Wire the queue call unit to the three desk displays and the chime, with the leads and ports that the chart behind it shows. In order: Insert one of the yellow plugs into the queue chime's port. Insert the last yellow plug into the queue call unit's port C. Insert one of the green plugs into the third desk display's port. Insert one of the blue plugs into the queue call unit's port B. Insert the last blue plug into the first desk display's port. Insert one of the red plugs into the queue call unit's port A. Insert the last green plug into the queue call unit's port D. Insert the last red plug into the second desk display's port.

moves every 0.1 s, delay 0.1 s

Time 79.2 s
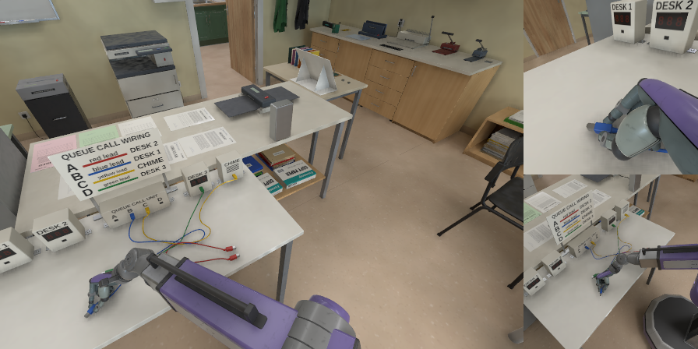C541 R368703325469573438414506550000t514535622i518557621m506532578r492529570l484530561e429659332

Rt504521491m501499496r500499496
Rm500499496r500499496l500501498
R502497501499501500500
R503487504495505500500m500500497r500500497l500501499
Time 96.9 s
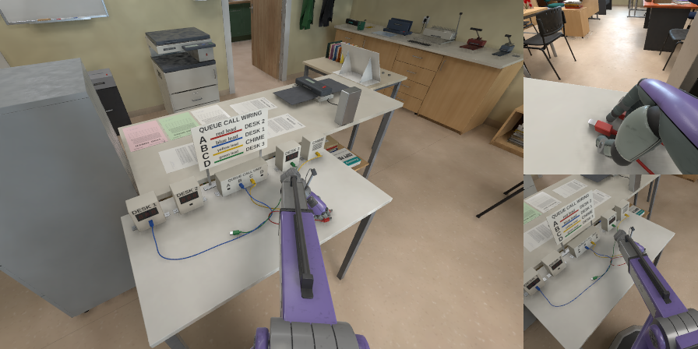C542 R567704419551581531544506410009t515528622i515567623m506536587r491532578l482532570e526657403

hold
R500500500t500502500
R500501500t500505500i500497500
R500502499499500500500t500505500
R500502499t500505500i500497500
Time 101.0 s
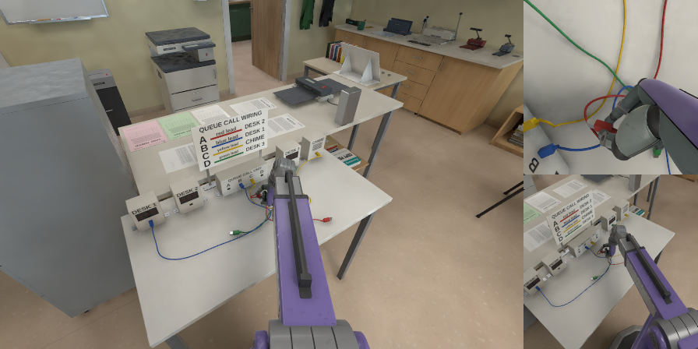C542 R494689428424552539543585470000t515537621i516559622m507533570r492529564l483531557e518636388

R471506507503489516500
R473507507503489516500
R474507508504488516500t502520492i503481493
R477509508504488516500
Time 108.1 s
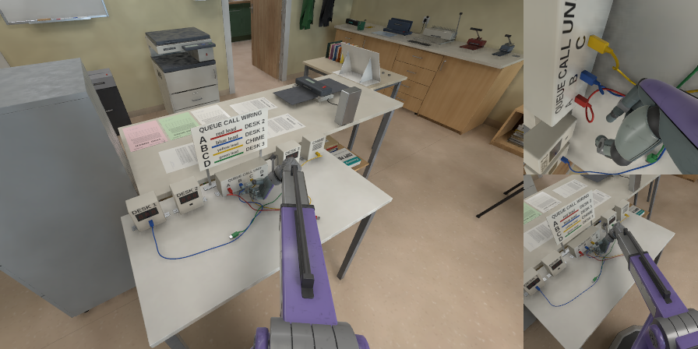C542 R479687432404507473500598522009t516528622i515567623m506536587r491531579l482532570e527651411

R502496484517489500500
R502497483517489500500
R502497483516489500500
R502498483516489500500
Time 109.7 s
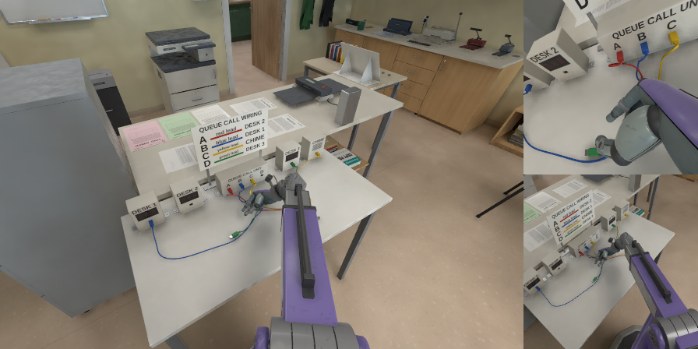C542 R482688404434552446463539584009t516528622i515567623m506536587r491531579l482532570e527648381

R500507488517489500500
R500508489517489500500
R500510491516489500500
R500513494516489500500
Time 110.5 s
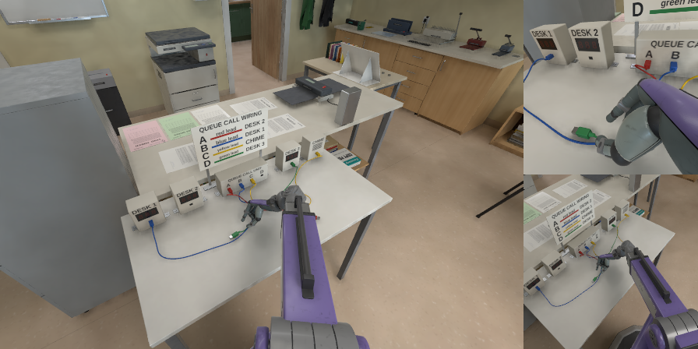C542 R483696398447572455441507580009t516528622i515567623m506536587r491531579l482532570e526653375

hold
hold
hold
R499499500
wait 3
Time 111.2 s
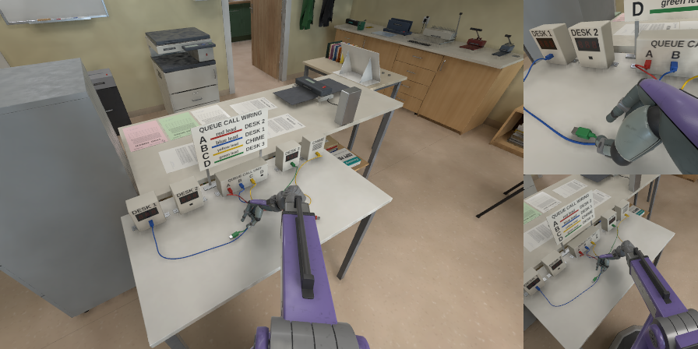C542 R483696398447572455441507580009t516528622i515567623m506536587r491531579l482532570e526653376

R491503492502501499500
R481507484503502497500
R479510482503502496500
R484512486503502497500
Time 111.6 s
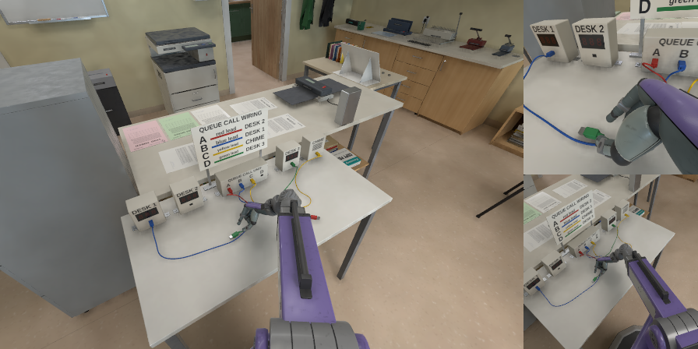C542 R477699393449575458443506582009t516528622i515567623m506536587r491531579l482532570e520654369

R490513492
R495512496501501499500
R498508498
hold
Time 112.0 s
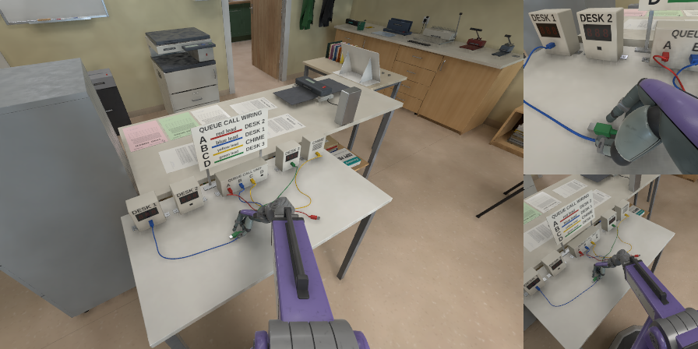C542 R475702392449577461445506583009t516528622i515567623m506536587r491531579l482532570e518655366

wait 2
R500499501t500503500i501496499
R500500501t500505500i501494499
Ri500497500
R500501500t499504500i499502500
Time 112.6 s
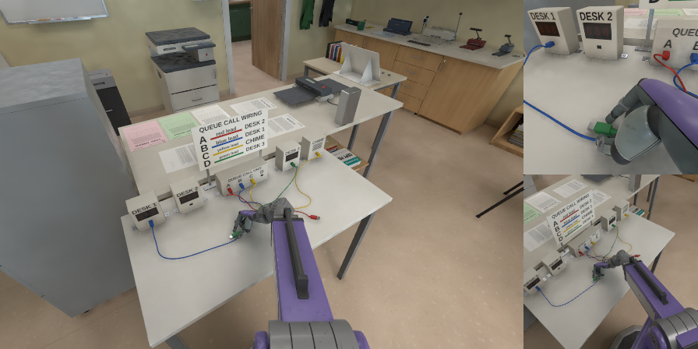C542 R474704391450577461444506583003t516531622i516562622m506536587r491531579l482532570e518657366

R501501499t500504500i500501500
R501501499t499504500i500498500
R501501499t500504500i500498500
R501500499t499500500i500504501
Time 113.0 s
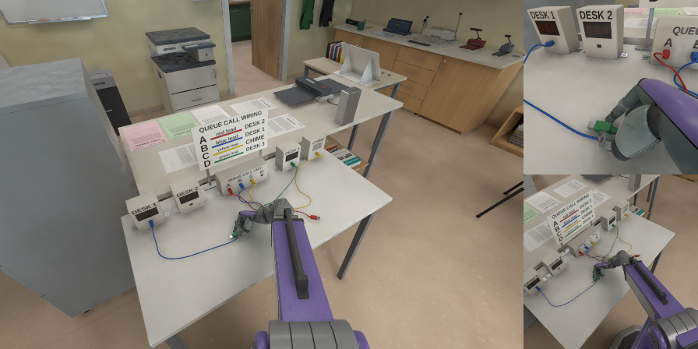C542 R474704391450577461444506583000t515535622i516563622m506536587r491531579l482532570e518658366

R501500498t500509497i501495499m500500498r500500498l500500499
Rt501516494i502486497m500498496r500499496l501499497
Rt502520491i503480494m500498496r500499496l502499496
Rt502519492m500498496r500499496l502499496
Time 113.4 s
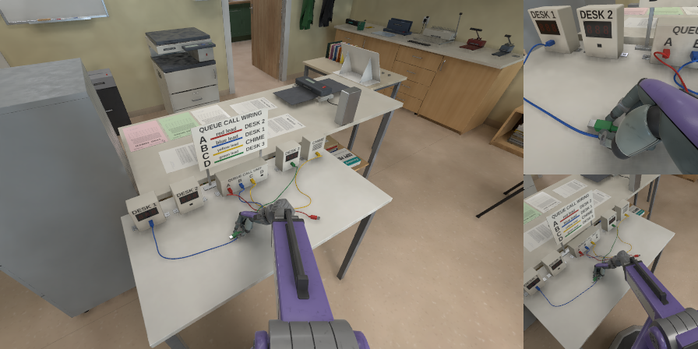C542 R475703391449577461445506583000t516538621i516563622m506535585r491531576l482531568e518656365

Rm500498496r500499496l502499496
Ri503481495m500498496r500499496l501499496
Rm500499496r500499496l501499496
Rm500499496r500499496
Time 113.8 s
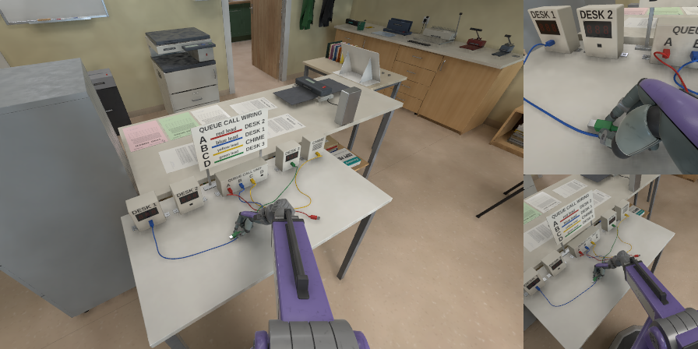C542 R474705390450577461444506583000t516538621i516563622m506533581r492529572l484530562e518658365

Rt502520491i503481494m500499496r500499496l500500498
Rm500499496r500499496
Rm501499496r500499496l500501499
Rm501499496r500500496l500501499
hold
Rm500500497r500500497l500501499
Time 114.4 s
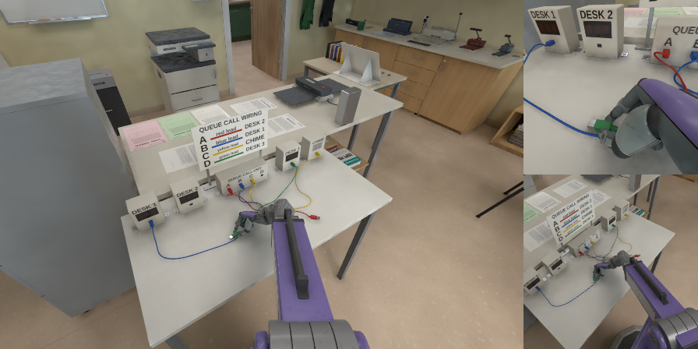C542 R474705390450577461444506583000t516538621i516563622m507532572r492528566l483531557e518658365

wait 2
R502488509500505497500m500501498r500501498
R504478518499509493500
R507477523498512491500
R509481524497515491500
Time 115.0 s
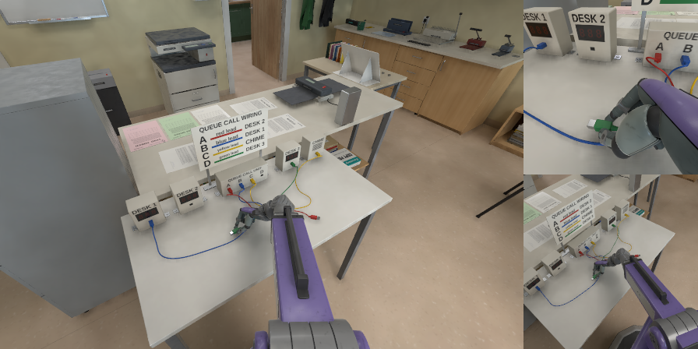C542 R475699395452580464452510587000t516538621i516563622m507533570r492529565l483531557e516650367

R510484523498517492500
R511486521498517493500
R511489519498517493500
R511491518498517494500
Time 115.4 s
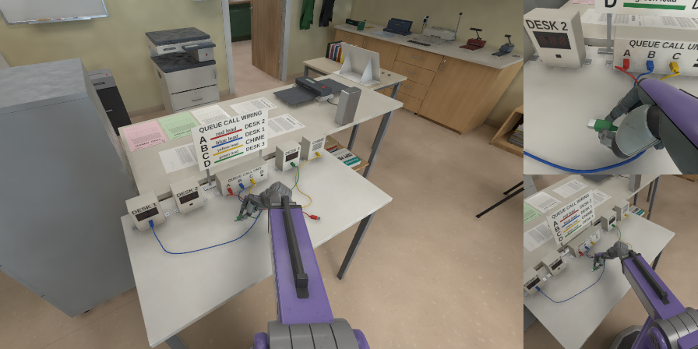C542 R479693404453583471472517595000t516538621i516563622m507533570r492529564l483531557e515643368

R512492517499518495500
R513493516500518495500
R513494516501518495500
R513495516501518496500
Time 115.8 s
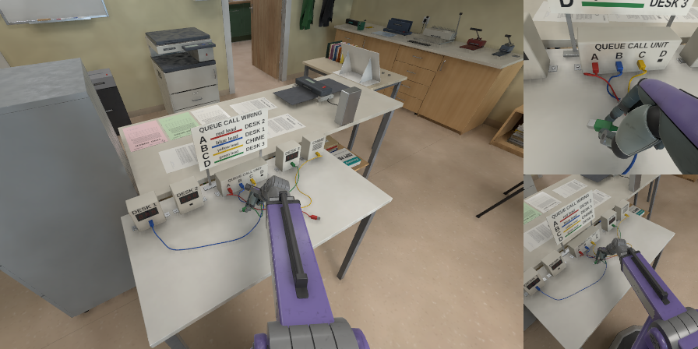C542 R485690413454587483502520598000t516538621i516563622m507533570r492529564l483531557e512638369

R513496515502518497500
R513497515502518498500
R514497516503519498500
R514498518504518498500
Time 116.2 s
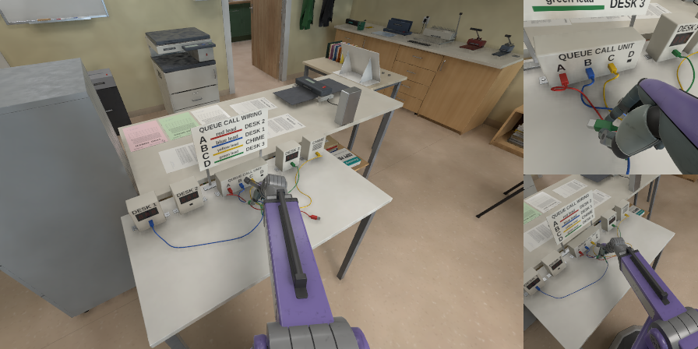C542 R491688420454589497528518594000t516538621i516563622m507533570r492529564l483531557e511637370

R514498520505518499500
R514499522506518500500
R514500524507518500500
R514501524507517501500
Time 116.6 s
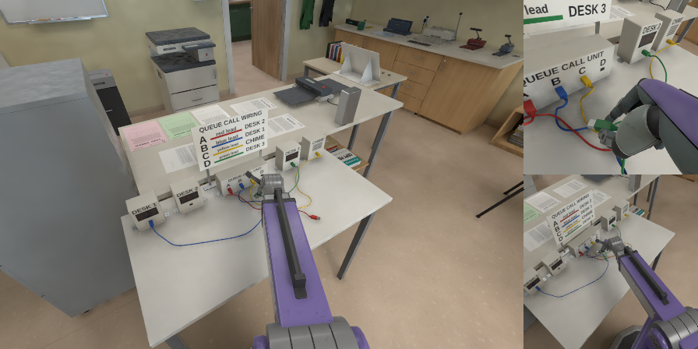C542 R496688430457589515552511585000t516538621i516563622m507533570r492529564l483531557e509639373

R513502524508517502500
R513503525509517503500
R512503525510516503500
R512504525511515504500
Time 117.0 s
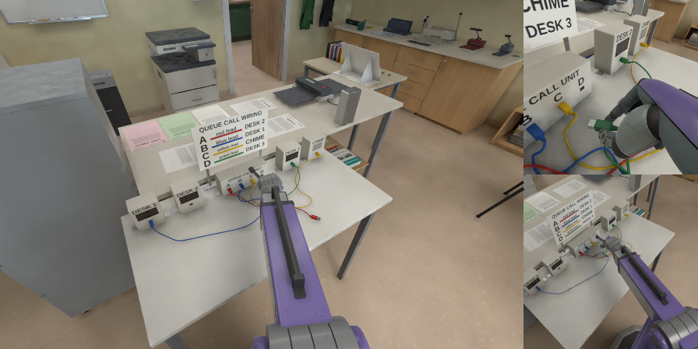C542 R502689441460584536571504570000t516538621i516563622m507533570r492529564l483531557e507643378

R510507525512514506500
R508509525512512507500
R505513523512510508500
R501514519511508508500
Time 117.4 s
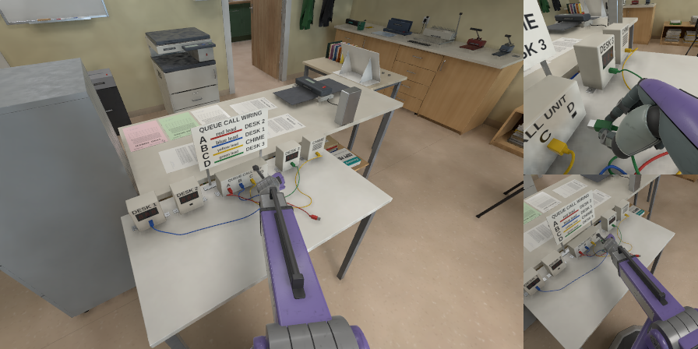C542 R506691452461575554582501558000t516538621i516563622m507533570r492529564l483531557e507650382

R499509511507505505500
hold
hold
R501499499
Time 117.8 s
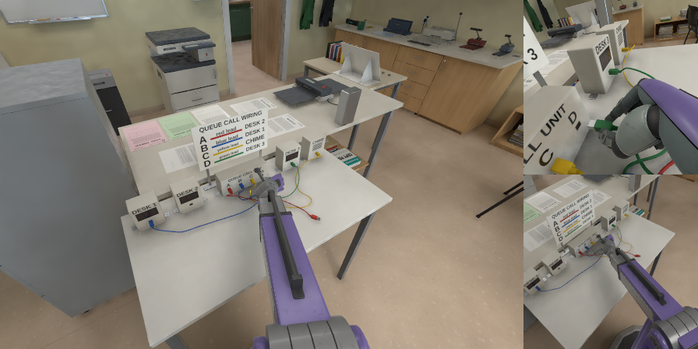C542 R506695457460566564586501552000t516538621i516563622m507533570r492529564l483531557e506657385

hold
hold
hold
R498502503500500501500
R496504506
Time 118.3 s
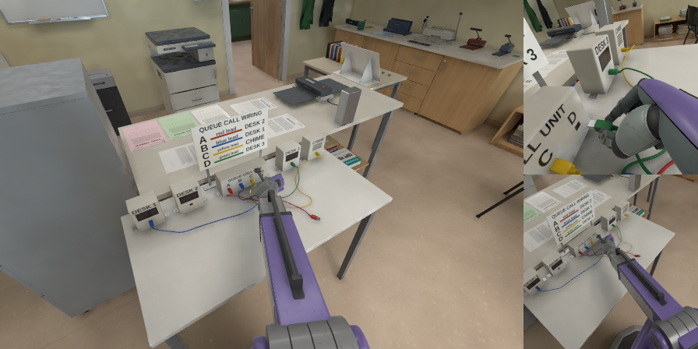C542 R506695457460566564586501552000t516538621i516563622m507533570r492529564l483531557e506657385

R495505508500499501500
R495504507500499501500
R496502506
R497500505
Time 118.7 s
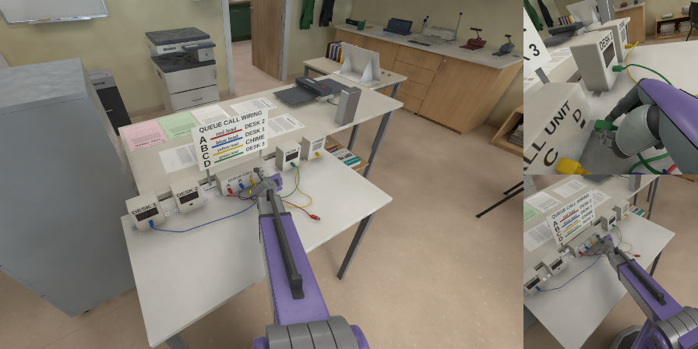C542 R503697460459565564585503552000t516538621i516563622m507533570r492529564l483531557e504659388

R498499504
R498499504
R498499504
R498499504
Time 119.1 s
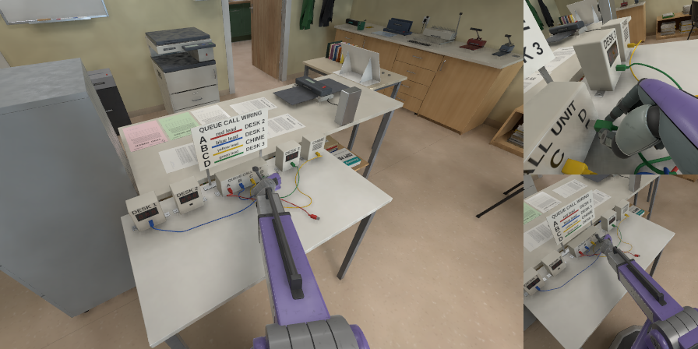C542 R502697462459565564585503552000t516538621i516563622m507533570r492529564l483531557e504659390

hold
hold
hold
R498500502499502502500t505528486i505471489m500500501
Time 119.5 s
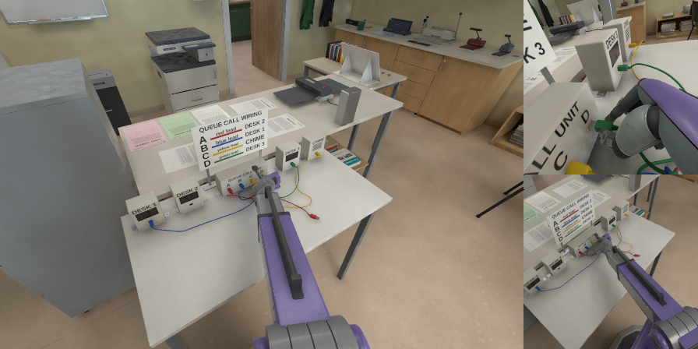C542 R502697463459565564585503552000t515539621i516563622m507533570r492529564l483531557e503659391

R496500504498504504500t505533481i506465485
R494499505497505505500t506533481m500499500r500500498
R494500506497505504500m500500499
R494500506497506504500i507464484
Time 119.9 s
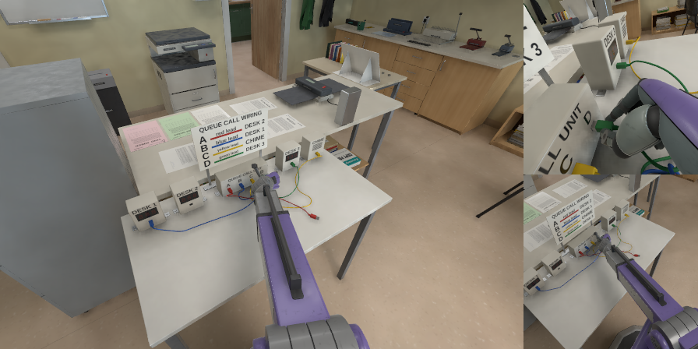C542 R501697464459565564588509547000t513540621i516563622m507532571r492529564l483531557e501657394

R493500507498506504500
R492500508498505505500
R492501509498504505500
R493501507498502503500
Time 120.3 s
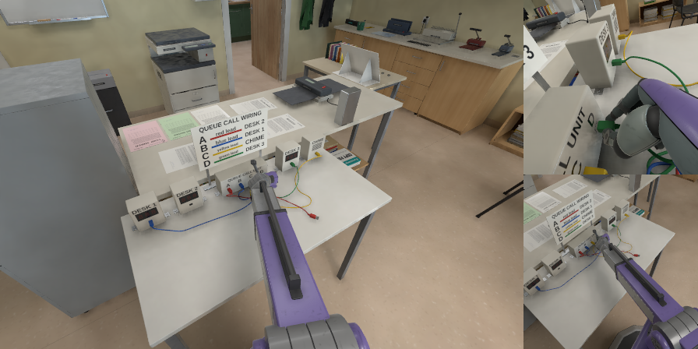C542 R499696466461565565591516539000t511541620i515564622m507533570r492529564l483531557e498656397

hold
hold
R498501502500500500500
R500500500
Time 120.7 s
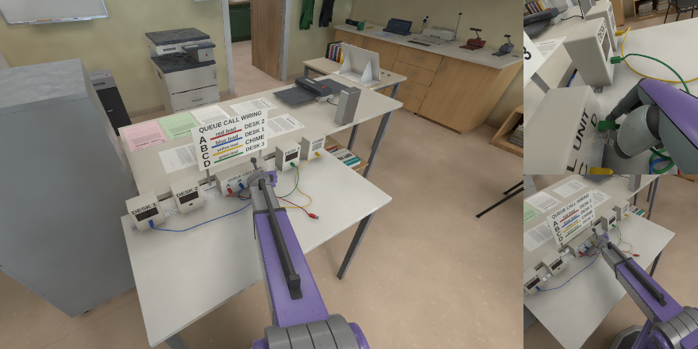C542 R499696466461566565591518537000t510541620i515564622m507533570r492529564l483531557e498655397

R501500499
R501500498
Rt508532482i507464485
hold
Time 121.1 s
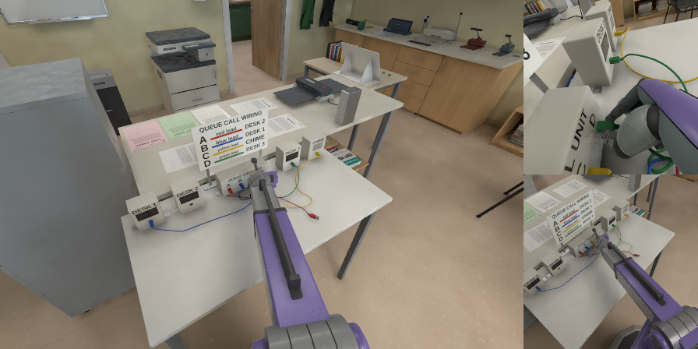C542 R500696465461566565591518537000t512541621i516564622m507533570r492529564l483531557e499655396

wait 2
R502500499t504517493i503481495r500500499
R503500499t500500499i500501500r500500499
Rt500500499r499500500
Rt500501499r499500500
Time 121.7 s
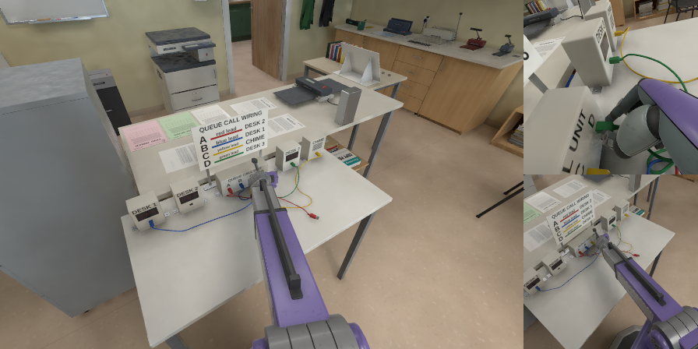C542 R502695466462566565592518536000t512538621i516565623m507533570r492529564l483531557e500653397

Rt500501499i500501500r500500499
R501499499t500501499i500501500r500500499
R502497498500500501500t500497500i499505501m500500501r500500501l500500501
R506488491502499503500t501491500m500502505r500501507l499501504
R510479485505498506500t503489500m499501510r500501506l500500506
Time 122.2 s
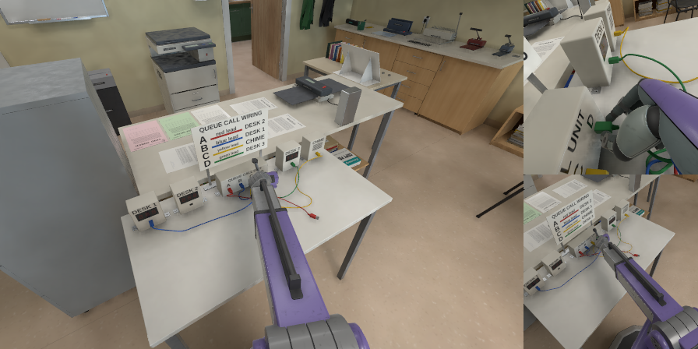C542 R503694465461565565591519536000t512535621i515568623m507533570r492529565l482531557e502652395

R510475484508496510500t503494501i500499500m499502512r499502509l500500509
R508476487511494513500i500498500m499501507r499502507l500501507
R508479491513495513500i500497500m500502504r499501503
R510482493514496513500m500501503r500501503l500501502
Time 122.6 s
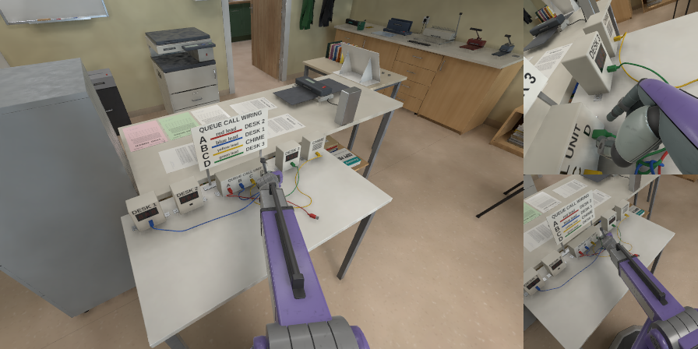C542 R504686459447550569585527546009t515527622i515568623m506535582r491531575l482532566e510651385

R513487493514498512500m500501503l500500502
R517492492515500511500m500501504l500500502
R516496493512502508500l500500503
R512498494508503505500
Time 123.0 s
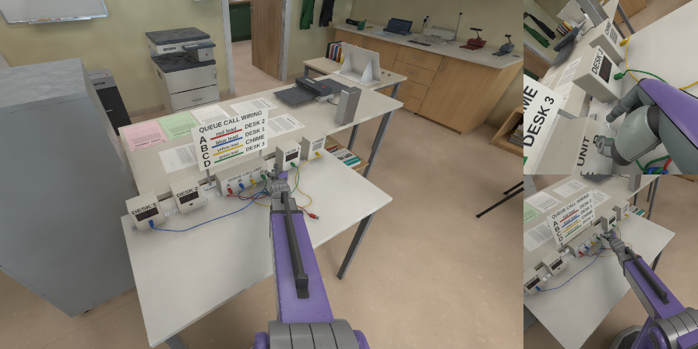C542 R510680457440525576579530553009t515528622i515567623m506536586r492532578l482532569e518656378

R507499496506502504500
R509500496505503503500
R511500497505504502500
R513500495507505503500
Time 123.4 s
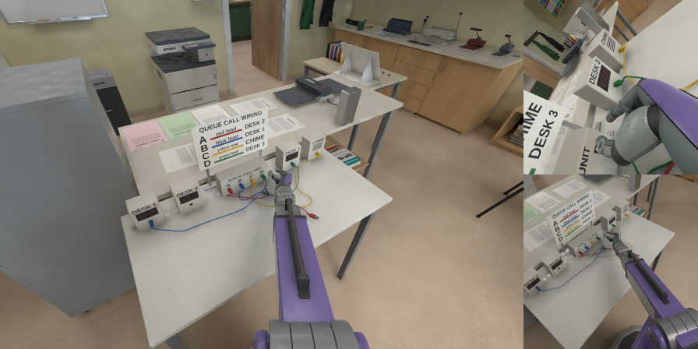C542 R514680455441515579579530553009t515528622i515567623m506536587r492532578l482532570e521659376

R518501493511509504500
R524502491512512504500
R526502490512514503500
R526502490511516503500
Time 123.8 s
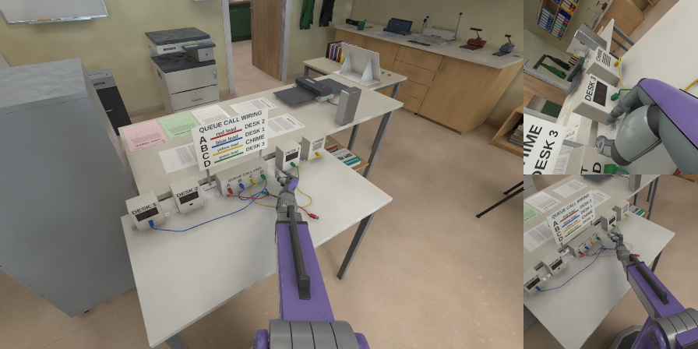C542 R522680453452500588585527546009t515528622i515567623m506536587r492532578l482532570e521667372

R525504491509518502500
R520503493507515501500
R510502496
hold
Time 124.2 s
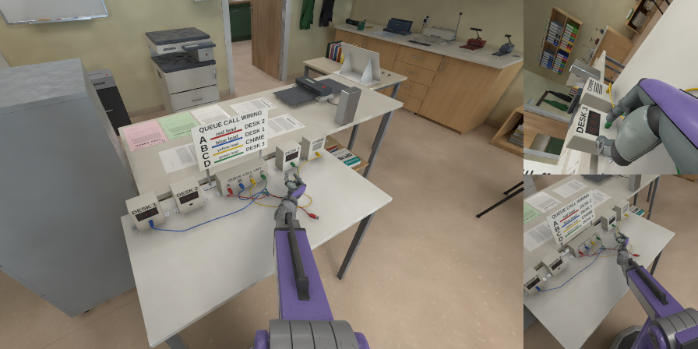C542 R532680449472488595592524530009t515528622i515567623m506536587r492532578l482532570e520672371

R500499500500501500500
hold
hold
hold
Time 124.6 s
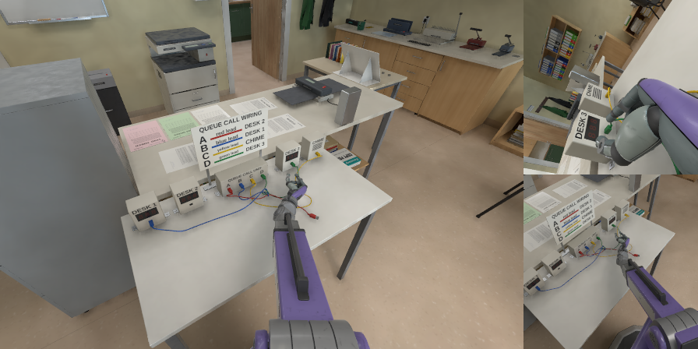C542 R533680449473488596593524529009t515528622i515567623m506536587r492532578l482532570e519672371

B500503500
B501513500
R499499499 B502528500
B504542500
